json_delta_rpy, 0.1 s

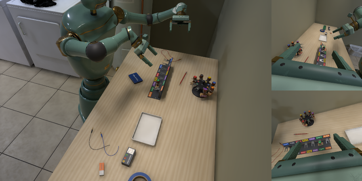R 521 8 258, 75 17 -64, 22 -97 0, 110. L 562 317 319, 36 -89 -30, -93 -35 -9, 110. Base. Camera 905 -855 933, -35 61 -71, 86 51 2

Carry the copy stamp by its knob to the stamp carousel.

{"right": {"position": {"x": 0.1, "y": -0.2, "z": -10.1}}, "left": {"position": {"x": 0.7, "y": 0.3, "z": 0.0}}}
